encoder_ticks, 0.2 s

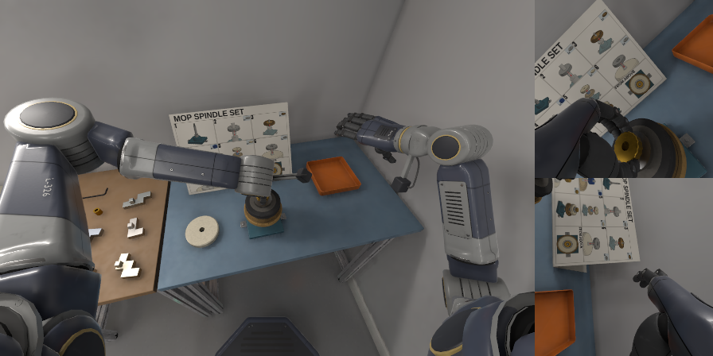R joints 57 50 -45 106 56 -75 -50, 561 -278 261, 59 -20 -78, 54 82 20, 96, tips 15 -36 106, 21 130 107, 4 130 108, -13 131 104, -31 125 83. L joints 16 98 -103 106 57 -79 101, 465 14 158, 0 -1 -100, -100 -8 1, 33, tips 15 -22 124, 25 -69 126, 5 -70 125, -10 -43 56, -22 -42 51. Torso joints 628. Base. Head 0 49. Camera 112 -1 636, 66 0 -75, 0 -100 0
2698,2612,1535,3253,2686,1198,1481,96,15,-36,106,21,130,107,4,130,108,-13,131,104,-31,125,83,2235,3166,873,3255,2695,1149,3202,33,15,-22,124,25,-69,126,5,-70,125,-10,-43,56,-22,-42,51,628,0,0,2048,2047,2603

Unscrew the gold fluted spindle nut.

2696,2616,1537,3252,2689,1195,1483,96,15,-36,106,21,130,107,4,130,108,-13,130,105,-31,125,83,2121,3163,874,3157,2783,966,3434,18,18,-45,118,22,-55,122,6,-58,121,-10,-43,56,-21,-41,51,625,0,0,2048,2047,2603
